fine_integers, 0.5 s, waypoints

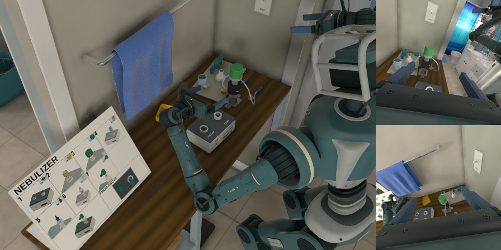R 382 -150 439, 86 37 -36, 35 -93 -13, 110. L 456 170 221, 19 -97 -18, -97 -21 10, 110. Base. Camera -343 854 1196, 55 -40 -74, -58 -81 1
38164,-14967,43921,-23436,-3221,-15608,11000,45587,17048,22137,15348,-11374,11815,11000,0,0,0

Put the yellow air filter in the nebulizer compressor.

38168,-14976,43921,-23435,-3221,-15607,11000,46075,8969,23407,13988,-13679,10883,11000,3,5,-4
